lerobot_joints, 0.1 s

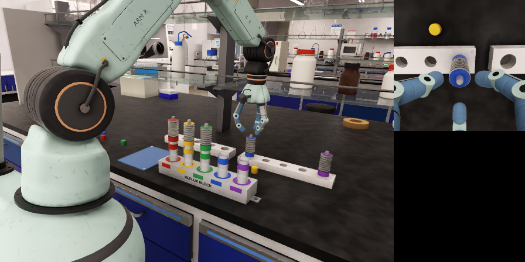R joints 13 30 89 2 53 -73, 518 -123 942, 0 0 -100, 52 85 0, 43, tips 0 -30 146, 26 15 146, -26 15 147. Torso joints 260. Base. Camera -284 -437 1205, 79 53 -31, 56 -83 2
{"j1.pos": 13.1, "j2.pos": 30.2, "j3.pos": 88.7, "j4.pos": 2.4, "j5.pos": 52.7, "j6.pos": -73.1, "grip.pos": 31, "thumb_x.pos": 0.0, "thumb_y.pos": -29.7, "thumb_z.pos": 146.2, "index_x.pos": 25.7, "index_y.pos": 14.8, "index_z.pos": 146.3, "middle_x.pos": -25.7, "middle_y.pos": 15.2, "middle_z.pos": 146.7, "t1.pos": 260.2, "forward.pos": 0.0, "left.pos": 0.0, "turn_left.pos": 0.0}

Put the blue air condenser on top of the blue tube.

{"j1.pos": 13.1, "j2.pos": 30.4, "j3.pos": 88.8, "j4.pos": 2.4, "j5.pos": 52.3, "j6.pos": -73.2, "grip.pos": 31, "thumb_x.pos": 0.0, "thumb_y.pos": -29.4, "thumb_z.pos": 146.2, "index_x.pos": 25.6, "index_y.pos": 14.8, "index_z.pos": 146.4, "middle_x.pos": -25.5, "middle_y.pos": 14.9, "middle_z.pos": 146.4, "t1.pos": 260.2, "forward.pos": 0.1, "left.pos": 0.0, "turn_left.pos": 0.0}
